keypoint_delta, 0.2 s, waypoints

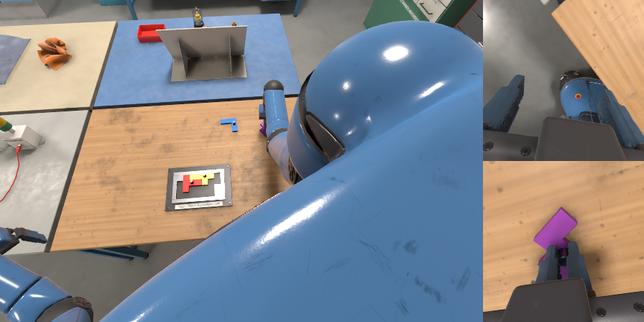R 125 850 644, 0 100 0, 100 0 1, 13. L -622 677 66, 0 100 0, 71 0 71, 94. Base. Head -45 62. Camera 877, 0 88 47, 100 0 0

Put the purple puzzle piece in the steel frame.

R500498500513500499487500499 B500500500
